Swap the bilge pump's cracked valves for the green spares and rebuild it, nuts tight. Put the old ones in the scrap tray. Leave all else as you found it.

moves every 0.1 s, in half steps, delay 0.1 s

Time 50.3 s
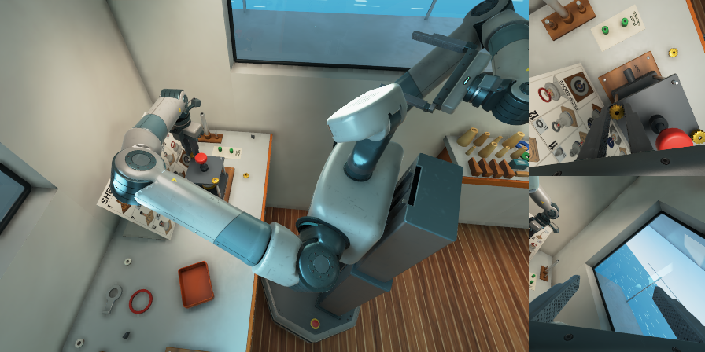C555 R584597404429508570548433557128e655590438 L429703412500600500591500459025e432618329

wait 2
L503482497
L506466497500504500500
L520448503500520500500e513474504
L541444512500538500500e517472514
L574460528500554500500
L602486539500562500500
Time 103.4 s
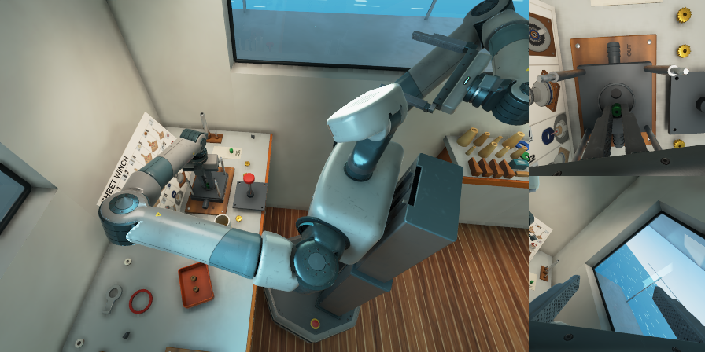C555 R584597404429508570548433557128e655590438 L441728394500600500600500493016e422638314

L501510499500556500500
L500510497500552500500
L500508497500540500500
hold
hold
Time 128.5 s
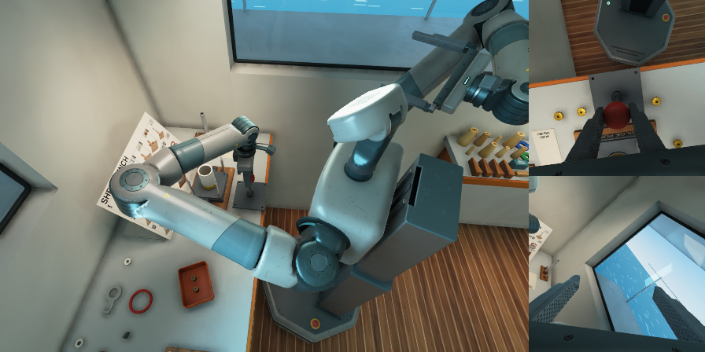C555 R584597404429508570548433557128e655590438 L485711388501600500490500400042e427630327

L500498497501500501490
L500498497500500500490
hold
hold
hold
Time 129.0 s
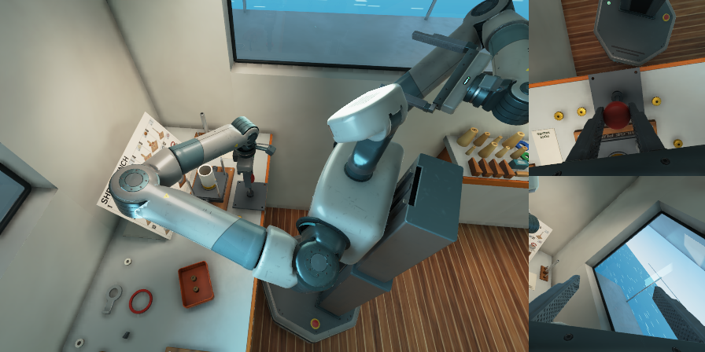C555 R584597404429508570548433557128e655590438 L485711388501600500490500400042e427630326

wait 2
L501490496
L500476497
L497440500e508456489
L494404503
L492372506
L489358509
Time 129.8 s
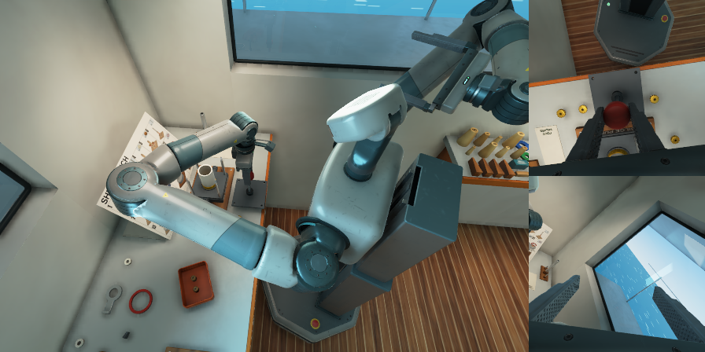C555 R584597404429508570548433557128e655590438 L484705388501600500490500400042e428625325

L479356513
L466360514
L445374516e515444470
L421390518
L395418518
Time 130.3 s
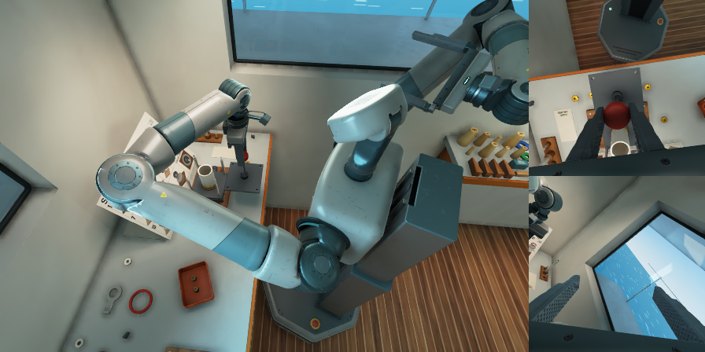C555 R584597404429508570548433557128e655590438 L478676391501600500490500400042e432610319

L377446519501500501500
L366474519
L363496519e484526485
L370510518e484528490
L387516515
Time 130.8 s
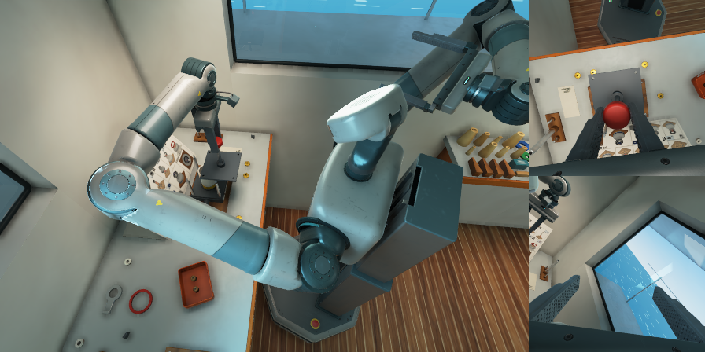C555 R584597404429508570548433557128e655590438 L457668395501600500490500400042e430612315

L424514509
hold
hold
L496498499
hold
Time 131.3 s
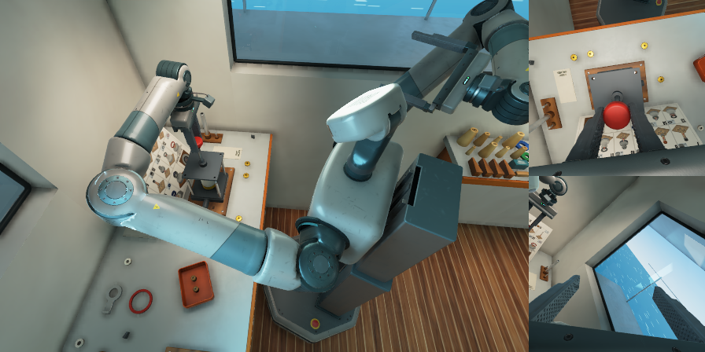C555 R584597404429508570548433557128e655590438 L442671397500600500490500400042e428616314

hold
hold
hold
L503500497
L504502499
L504510499
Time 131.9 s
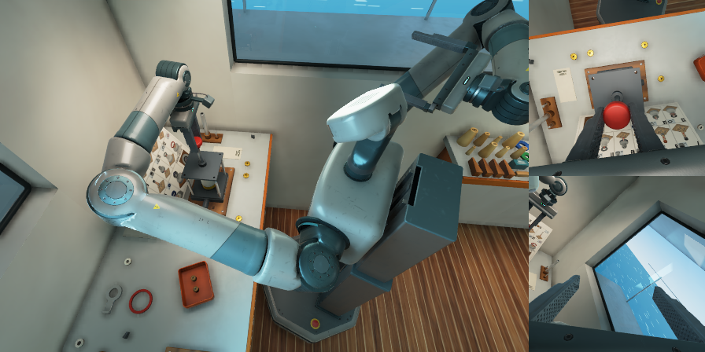C555 R584597404429508570548433557128e655590438 L442671397500600500490500400042e428616314

L503516497
L503522497
L501526496
L501530496
L501536496
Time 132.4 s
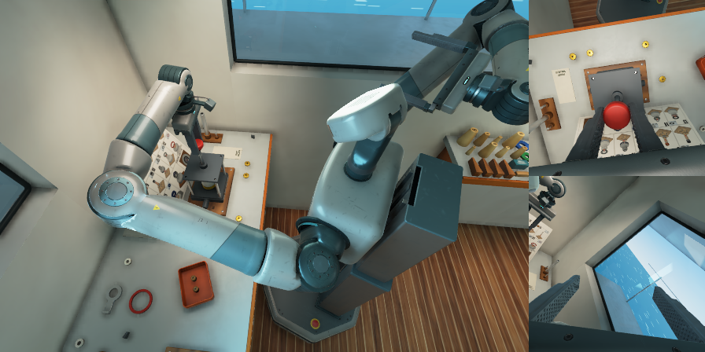C555 R584597404429508570548433557128e655590438 L442675398500600500490500400042e427618314

L500544497
L500552497
L501558499
L503560497
L501552499
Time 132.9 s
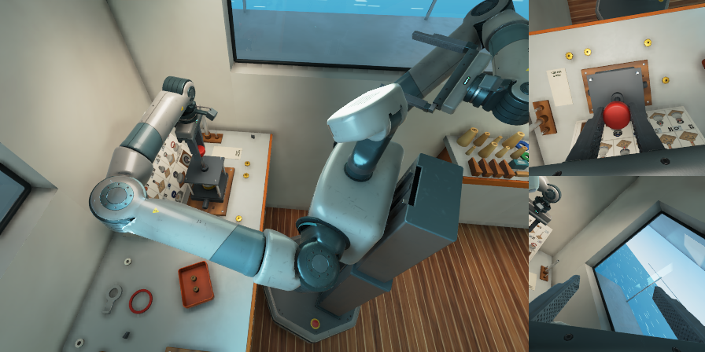C555 R584597404429508570548433557128e655590438 L442685398500600500490500400042e425625314

L503542497
L500528497
L501516496
hold
L501502499
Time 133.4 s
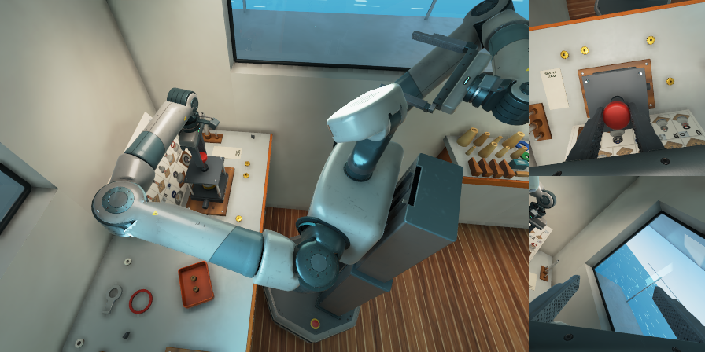C555 R584597404429508570548433557128e655590438 L442692398500600500490500400042e424628314

hold
hold
L501500499500498500516
Le503492500
hold
